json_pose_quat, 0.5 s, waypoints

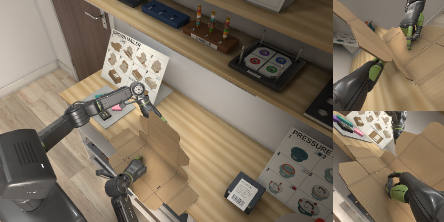R 398 25 790, 28 10 -95, 92 26 30, 0, tips 33 78 95, 29 111 121, 5 41 64, -10 38 59, -22 37 54. L 587 130 832, 1 -1 -100, 11 99 -1, 28, tips 55 -105 73, 27 -143 96, 5 -153 102, -18 -145 97, -40 -123 85. Base. Camera 73 -474 1876, 47 46 -75, 70 -72 0
{"right": {"position": [0.398, 0.025, 0.790], "rotation": [0.083, 0.597, 0.788, 0.128], "gripper": 0.000, "thumb": [0.033, 0.078, 0.095], "index": [0.029, 0.111, 0.121], "middle": [0.005, 0.041, 0.064], "ring": [-0.010, 0.038, 0.059], "little": [-0.022, 0.037, 0.054]}, "left": {"position": [0.587, 0.130, 0.832], "rotation": [0.006, 0.053, 0.999, -0.006], "gripper": 0.028, "thumb": [0.055, -0.105, 0.073], "index": [0.027, -0.143, 0.096], "middle": [0.005, -0.153, 0.102], "ring": [-0.018, -0.145, 0.097], "little": [-0.040, -0.123, 0.085]}, "base": [0.000, 0.000, 0.000]}

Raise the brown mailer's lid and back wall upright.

{"right": {"position": [0.395, 0.023, 0.778], "rotation": [0.072, 0.596, 0.794, 0.101], "index": [0.026, 0.087, 0.126]}, "left": {"position": [0.539, 0.140, 0.841], "rotation": [0.041, 0.072, 0.992, 0.094], "gripper": 0.032, "thumb": [0.061, -0.102, 0.074], "index": [0.027, -0.144, 0.097], "little": [-0.039, -0.122, 0.086]}, "base": [-0.001, 0.000, 0.000]}
